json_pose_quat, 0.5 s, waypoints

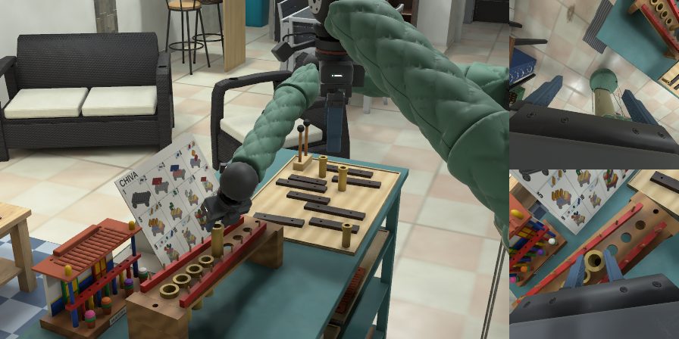R 840 -118 212, 32 -48 -81, -84 -55 0, 34. L 589 319 635, 0 0 -100, 0 -100 0, 110. Base. Camera 644 1303 1003, 6 -91 -41, -100 -7 0
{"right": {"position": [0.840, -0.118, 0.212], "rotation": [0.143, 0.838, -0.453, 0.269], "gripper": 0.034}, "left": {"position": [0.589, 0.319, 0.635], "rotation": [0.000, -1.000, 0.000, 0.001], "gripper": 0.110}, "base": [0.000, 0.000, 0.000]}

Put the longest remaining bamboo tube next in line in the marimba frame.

{"right": {"position": [0.840, -0.118, 0.148], "rotation": [0.143, 0.838, -0.453, 0.268], "gripper": 0.000}, "left": {"rotation": [0.001, -1.000, 0.000, 0.002]}, "base": [0.000, 0.001, 0.000]}
